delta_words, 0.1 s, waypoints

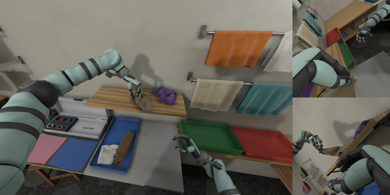R 144 471 276, -97 -21 -6, -1 -25 97, 28, tips 13 19 104, 18 60 105, 4 59 105. L -60 316 439, -2 98 -21, -100 -2 0, 0, tips 12 -31 105, 18 -42 106, 3 -42 106. Base. Head 9 36. Camera 770, 0 59 81, 100 0 0

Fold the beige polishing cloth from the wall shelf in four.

R left 4 down 7 tipnear 10 ccw 4 tipleft 4 close 1t500500500i500499500m500501500 L up 9 near 10 tipaway 1 ccw 1t504467483i498521489m501512493 B499500500 E500500
